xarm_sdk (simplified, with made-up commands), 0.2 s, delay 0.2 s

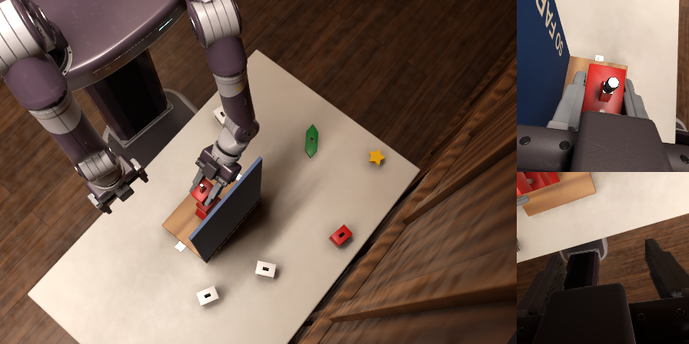R 359 -248 356, 0 0 -100, 0 -100 0, 94. L 448 -109 221, 9 -70 -71, -99 -12 0, 40. Base. Camera 775 -249 1487, -21 21 -96, 69 72 1
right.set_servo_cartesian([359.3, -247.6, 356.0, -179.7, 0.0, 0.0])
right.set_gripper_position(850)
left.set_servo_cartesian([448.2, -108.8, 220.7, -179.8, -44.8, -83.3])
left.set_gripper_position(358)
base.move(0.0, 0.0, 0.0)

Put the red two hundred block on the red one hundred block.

right.set_servo_cartesian([359.2, -247.6, 355.9, -179.7, 0.0, 0.0])
left.set_servo_cartesian([446.8, -108.5, 162.7, -179.8, -44.8, -83.3])
left.set_gripper_position(299)
